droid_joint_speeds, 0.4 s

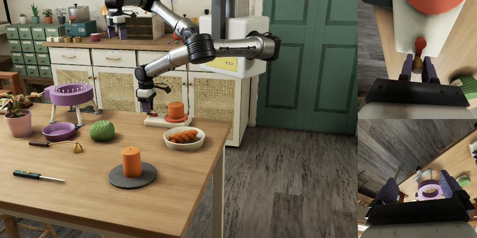R joints 1 116 13 112 119 -92 25, 373 -456 350, 0 0 -100, 0 100 0, 94. L joints 99 -4 -116 86 -78 65 -155, 467 -109 66, 0 0 -100, 87 49 1, 23. Torso joints 348. Base. Camera 1369 1128 656, -61 -69 -39, -74 67 -3

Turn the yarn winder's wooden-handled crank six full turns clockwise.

[-0.01, 0.00, 0.00, 0.01, 0.00, 0.01, 0.01, 0.00, 0.16, 0.27, -0.12, 0.69, -0.18, -0.18, 0.40, 0.81, 0.000, 0.001, -0.001, -0.002]
